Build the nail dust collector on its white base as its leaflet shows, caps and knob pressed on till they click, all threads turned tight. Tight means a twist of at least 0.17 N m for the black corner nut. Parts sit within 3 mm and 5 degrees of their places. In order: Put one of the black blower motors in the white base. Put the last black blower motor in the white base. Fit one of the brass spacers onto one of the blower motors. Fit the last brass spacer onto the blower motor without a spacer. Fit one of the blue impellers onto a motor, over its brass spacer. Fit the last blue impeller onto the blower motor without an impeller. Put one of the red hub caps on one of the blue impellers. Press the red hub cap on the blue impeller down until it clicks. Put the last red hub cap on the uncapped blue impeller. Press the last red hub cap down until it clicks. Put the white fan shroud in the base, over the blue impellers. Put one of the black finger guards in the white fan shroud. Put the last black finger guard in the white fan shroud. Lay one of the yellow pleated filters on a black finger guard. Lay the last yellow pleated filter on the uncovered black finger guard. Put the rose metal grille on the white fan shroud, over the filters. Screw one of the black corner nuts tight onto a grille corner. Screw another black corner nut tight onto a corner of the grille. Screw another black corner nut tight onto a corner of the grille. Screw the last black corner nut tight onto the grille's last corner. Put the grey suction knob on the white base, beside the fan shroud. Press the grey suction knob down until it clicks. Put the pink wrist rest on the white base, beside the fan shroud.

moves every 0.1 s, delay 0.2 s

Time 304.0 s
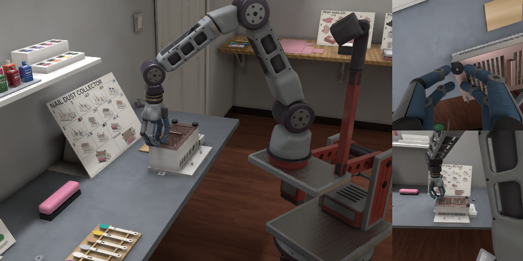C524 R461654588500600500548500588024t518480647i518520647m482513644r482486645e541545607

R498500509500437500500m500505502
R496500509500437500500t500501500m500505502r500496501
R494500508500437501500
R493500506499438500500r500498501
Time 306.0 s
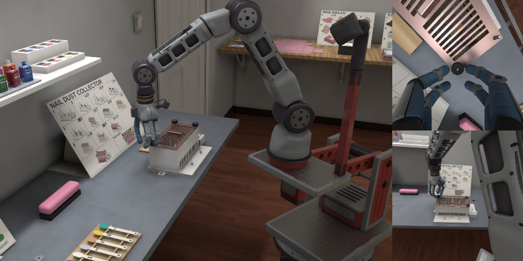C524 R453654587500600500561500421029t518478646i518523647m482522646r482478647e535549606

R508502498500447501500
R506503500500462500500
R503501500500480500500
hold
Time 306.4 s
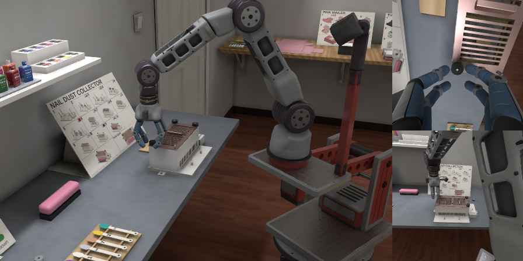C524 R457654585500600500599500490029t518478646i518523647m482522646r482478647e537547606

hold
hold
R500500500500501500500t500501500i500498500m500499500r500502500
R499500500500503500500t500504500i500494500m500495500r500505500
R498500500500509500500t500504500
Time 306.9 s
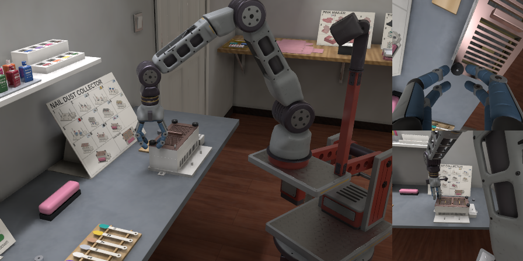C524 R457654585500600500600500507029t518478646i518523647m482522646r482478647e538547606

R497500500500516500500t500502500i500499500m500499500r500501500
R496500501500530500500t500506497i500488495m500491496r500510496
R494500502500542500500t500515494i500475489m500478490r500523490
R492500503500551500500t500522490i500468483m500471485r500530484
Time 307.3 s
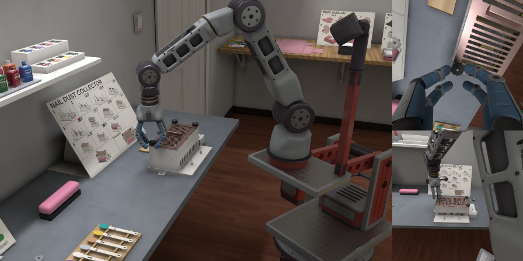C524 R457654585500600500600500496023t518481647i518520647m482518646r482482647e537547606

R492500504501555500500i500470485m500480489r500520489
R493500506501557500500t501520492i500471486m500484492r500516492
R495499507500557500500t501517493i500475488m500487494r500513494
R496499508500557500500t501515494i500477490m500490496r500510496
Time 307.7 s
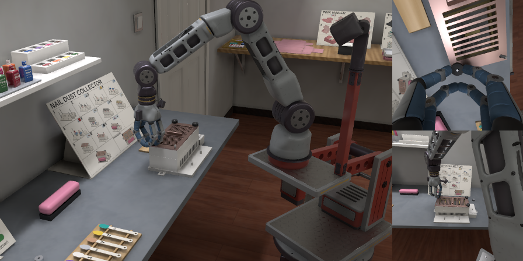C524 R454654586500600500577500436017t518483645i518516646m482505641r482495641e535548606

R498500508500556500500t500512495i500480492m500493497r500507497
R500500508500556500500t500510496i500483494m500496499r500504498
R502500509500557500500t500509497i500486495m500498499r500502499
R503500508500557499500t500508497i500488496m500499500r500501500
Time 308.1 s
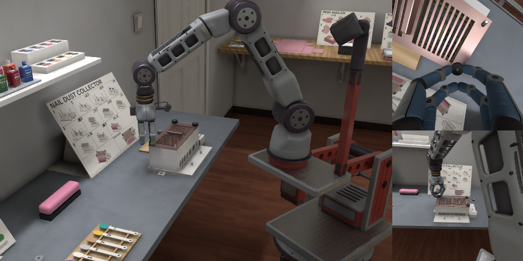C524 R452654589500600500510500400018t519483646i518517646m482506642r482494642e535549607

R504500507500557499500t500507497i500489496m500500501r500500501
R506500506501557500500t500506498i500490497m500501501r500499501
R507500505501555500500i500491497
R506500503500545500500t500506498i500492497m500501500r500499500
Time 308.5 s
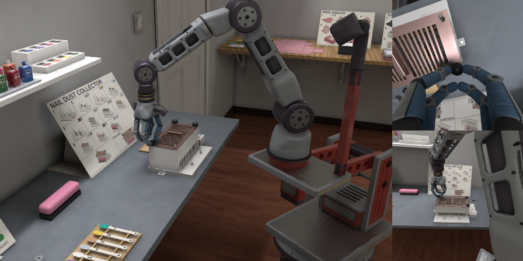C524 R453654593500600499437500423019t518482646i518517646m482507643r482493643e535548608

R505500502500532500500m500502500r500498500
R503500501500517500500t500505498i500493498
Rt500506498
Rt500508497i500489496m500498499r500503499
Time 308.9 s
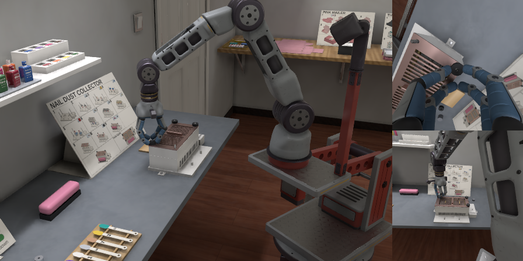C524 R456654594500600500403500475019t518482646i518517646m482508644r482492644e538547609

Rt501510497i500486495m500495498r500506498
Rm500494498
Rt500516493i500476489m500486493r500513493
R500500500500501500500t500525487i500464480m500475485r500524485
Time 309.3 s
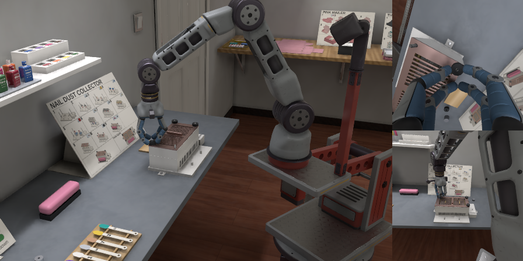C524 R456654594500600500402500480019t518483646i518517646m482508643r482493643e538547609

Rt500527485i500461477m500474483r500526482
R500499500500502500500t500528485i500460477m500474483r500527483
R500499500500504500500m500474483
R501499500500507500500
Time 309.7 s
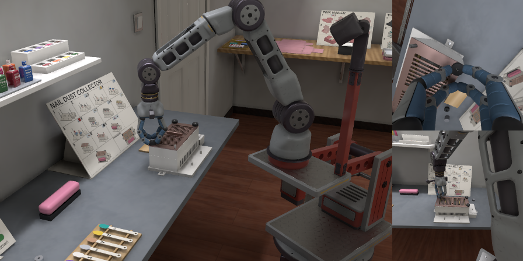C524 R456654594500600500402500481017t518484646i518516646m482505642r482495642e538547609

R502500500500512500500
R502500500500517500500
R503499500500522500500
R504499500500527500500
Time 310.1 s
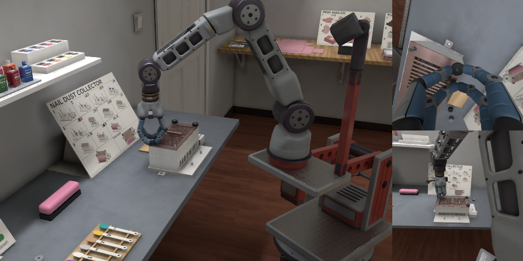C524 R457654594500600500401500490017t518484646i518516646m482505642r482495642e538547609

R505500499500530499500
R504500499500530499500
R504500498500530500500
R504499498500530500500
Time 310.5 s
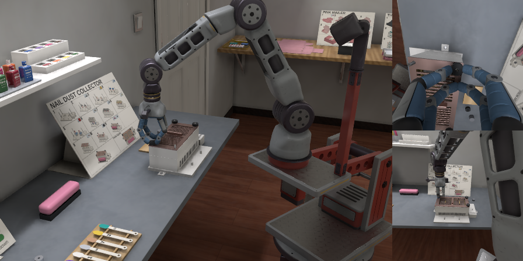C524 R458654594500600500403500525017t518484646i518516646m482505642r482495642e539546609

R504499497500531500500
R504500497500531500500
R503499497500530500500
R503499496500530500500
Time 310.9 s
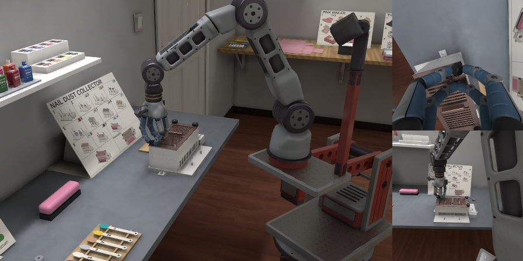C524 R460654593500600500421500562017t517484646i518516646m482505642r482495642e540545609

R503500496500530500500
R502499496500531500500
R502499496500527499500
R501499497500519499500
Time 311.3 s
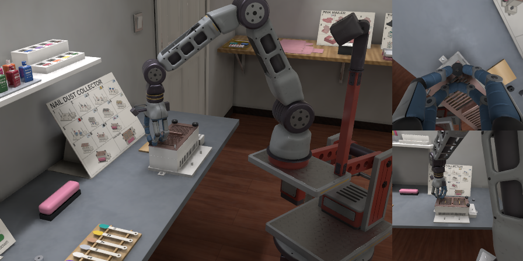C524 R461654592500600500453500588017t517484645i518516646m482505642r482495642e541545609

R501500498500513500500
R501500499500511500500
R501499498500511500500
R500499498500510500500
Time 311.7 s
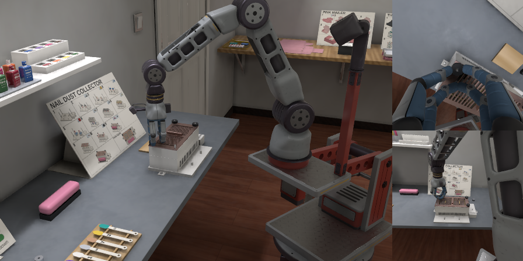C524 R461654591501600500480500598017t517484645i518516646m482505642r482495642e541545608

R500500501500497500500
hold
R500500501
hold
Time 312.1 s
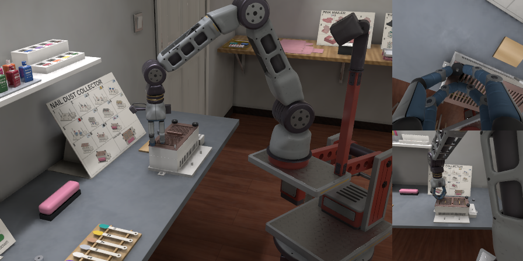C524 R461654590501600500488500599017t517484645i518516646m482505642r482495642e541545608

Rt502528485i499461476
R500500500500502500500i499461476
R500500499500506500500i499461476
R500500499500508500500i499461476
R500500499500508500500i499460476
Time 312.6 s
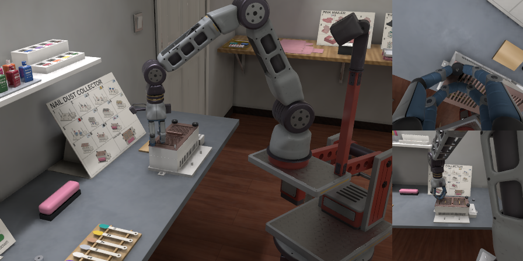C524 R461654590501600500484500599017t518484646i518516646m482505642r482495642e541545608

R500500499500506500500i499460476
Ri499460476
Ri499460476
Ri499460476
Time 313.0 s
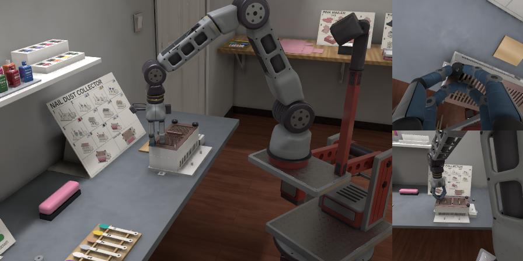C524 R462654590501600500493500600017t518484646i518516646m482505642r482495642e541545608

Ri499460476
Rt501523489i499467482m500478487r500522487
Rt500509497i499486495m500491496r500509496
Rt500499500i500500501m500500501r500501500
Ri500501500m500501500r500499500
hold
Rt500499500i500502500m500502500r500498500
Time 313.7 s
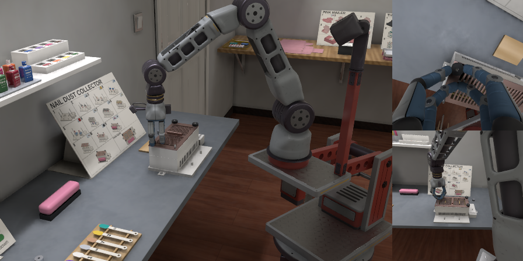C524 R461654590500600500494500600020t517482646i518518647m482506643r482494643e541545608

Rt500497500i500503500m500504500r500496500
Rt500493500i500506500m500511502r500489502
Rm500513503r500487503
Rt501497501m500511503r500489503
Rt501500501m500507502r500493502
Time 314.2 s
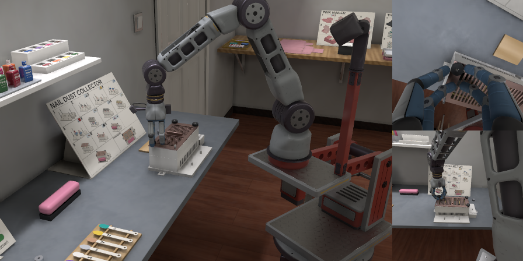C524 R462654590501600500495500600029t518477646i518522647m482513644r482487644e541545608

Rm500504501r500496501
Rr500497501
hold
Rm500501500r500499500
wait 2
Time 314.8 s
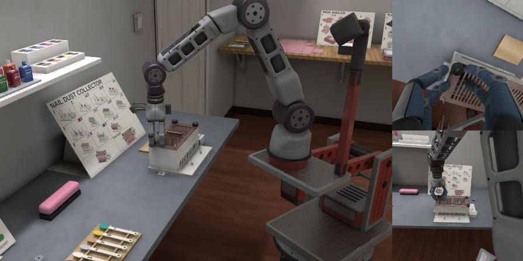C524 R462654590501600500495500600032t519476647i518524647m482524646r482476647e541545608

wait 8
R500491501500499500500
R498483504500497500500
R492480517500487500500
R485487533500476500500
R480499548500465500500
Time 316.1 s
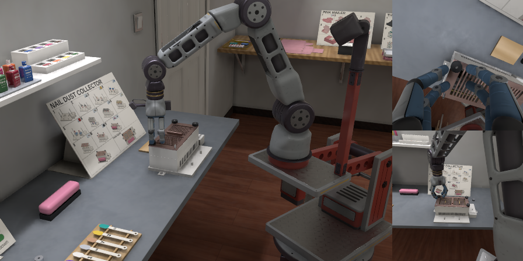C524 R461650591500600500491500600032t519476647i518524647m482524646r482476647e542544608

R476512556499459500500
R476521560500456500500
R477523560500455501500
R483523560500454501500
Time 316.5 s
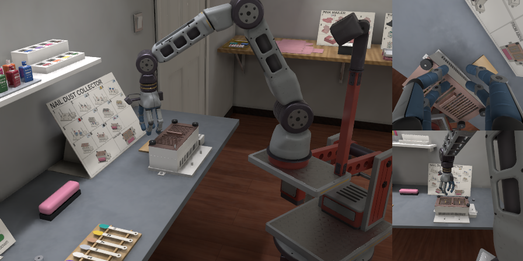C524 R453651610501600500446501584032t519476647i518524647m482524646r482476647e538546614

R489524562500454501500
R503523562500455501500
R515523559500457500500
R525520551501463500500
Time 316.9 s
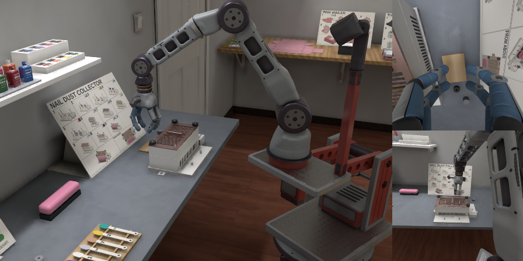C524 R447660635500600499407500536032t519476647i518524647m482524646r482476647e529551624

R527519541501470500500
R522517527501479501500
R513517516500488500500
R506511506500495500500
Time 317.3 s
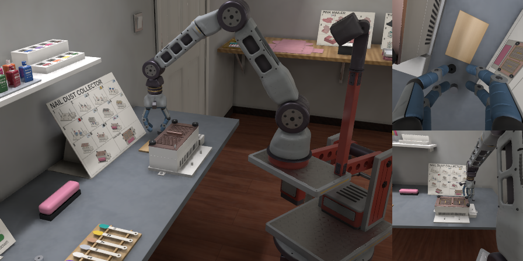C524 R456669654500600500401500489032t519476647i518524647m482524646r482476647e530552633

hold
hold
hold
hold
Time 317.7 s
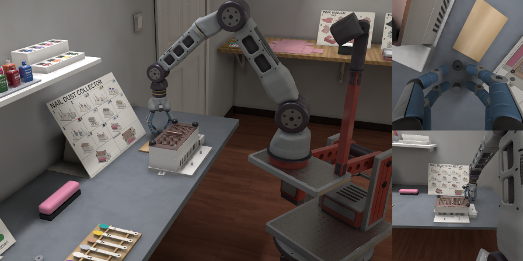C524 R458672657500600499402499482032t519476647i518524647m482524646r482476647e530552636

R499504501500495500500
R498508501500491500500
R497512501501488499500
R497513501501488499500
R498514501500492500500
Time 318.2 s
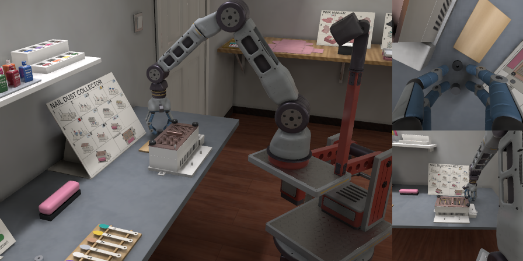C524 R458674657500600500403500476032t519476647i518524647m482524646r482476647e529553636

R500513500
R501509500500499500500
hold
R500500500
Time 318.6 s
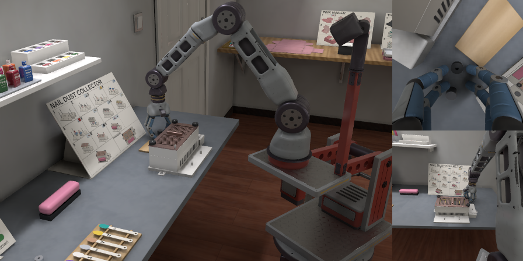C524 R457679657500600500406500466032t519476647i518524647m482524646r482476647e526555637

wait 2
Rt500504500i500497500m500497500r500503500
Rt500505500i500495500m500496500r500505500
Rt500505500i500495500m500496500
Rt500505500i500495500m500496500r500505500
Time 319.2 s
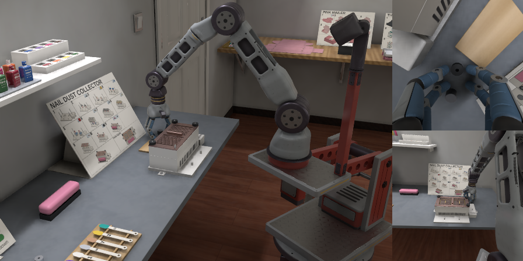C524 R457680657500600500406500465029t519478647i518523647m482522646r482478646e526556637

Rt500502500i500498500m500496500r500505500
Rt500500499i500500499m500496500
Rt500504498i500495498m500497499r500503499
Rt500508497i500490497m500494497r500507497
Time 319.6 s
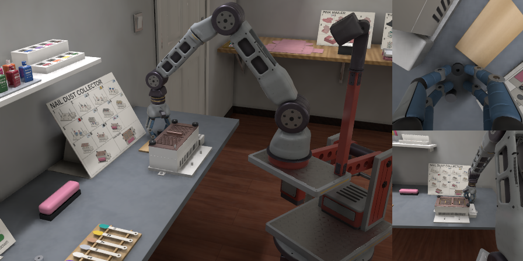C524 R457680657500600500406500465023t519481647i518520647m482517646r482484647e526556637

Rt500509498i500488497m500493497r500507497
Ri500489497
Rt500506498i500491497m500499500r500501500
Rt500504498i500494498m500504501r500496501
Rt500503499
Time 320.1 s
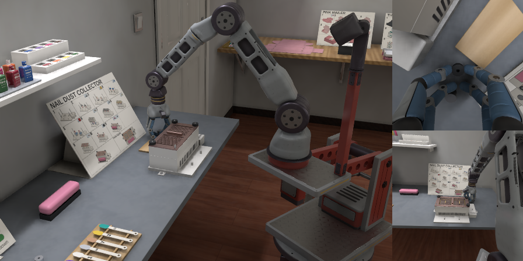C524 R457680657500600500406500465020t519483647i518519646m482510643r482491644e526556637

R500499500t500504499m500503501
R500492500
R500482499500499500500
R502468494500493500500
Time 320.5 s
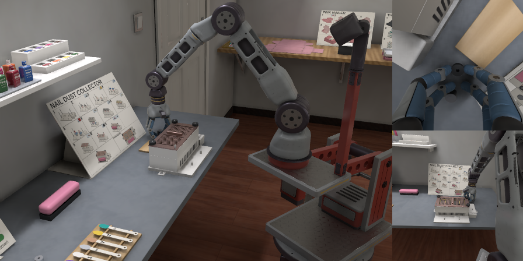C524 R457680657500600500406500465021t519482647i518519646m482514645r482487645e526556637

R504458486500486500500
R506450474500474500500
R508449465500465500500
R511450459500458500500
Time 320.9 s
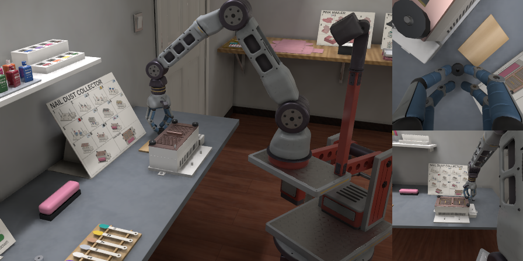C524 R458666653500600500412500453021t519482647i518519646m482514645r482487645e532551634

R512452457500456500500t500506498i500493498m500498500r500502500
R512456456500455499500i500492497m500497499r500503499
R511460456499454499500t500507497i500490497m500497499r500504499
R511467456499454499500t500508497m500497499
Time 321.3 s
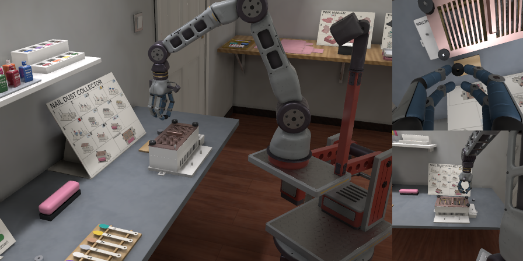C524 R463646637499600501451501413021t519483647i518519646m482513645r482488645e545543625

R512472455499454500500r500502499
R512481455500455500500i500489497
R512488456500455500500
R511497456500454500500
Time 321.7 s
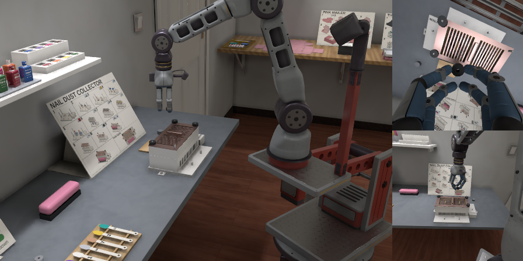C524 R467633619499600501513501401020t519483646i518519646m482510644r482491643e555539619

R512502456499454500500
R511511455499454499500
R512517455499455499500
R512522455500455500500
